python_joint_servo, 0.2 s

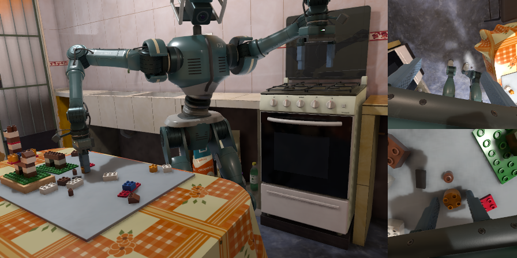R joints 72 121 -120 113 -101 44 -109, 110 -546 31, 0 0 -100, -97 -23 0, 49. L joints 116 37 -101 80 -70 98 -137, 515 213 373, 0 0 -100, 0 -100 0, 110. Torso joints 387. Base. Camera 1267 -522 411, -91 35 -23, 37 93 -6
right.servo_j([1.250, 2.118, -2.102, 1.976, -1.766, 0.767, -1.911])
right.gripper.move(0.049)
left.servo_j([2.027, 0.645, -1.765, 1.400, -1.228, 1.716, -2.397])
left.gripper.move(0.110)
torso.move(0.387)
base.move(0.000, 0.000, 0.000)

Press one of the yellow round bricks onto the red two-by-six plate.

right.servo_j([1.252, 2.108, -2.114, 1.967, -1.769, 0.754, -1.906])
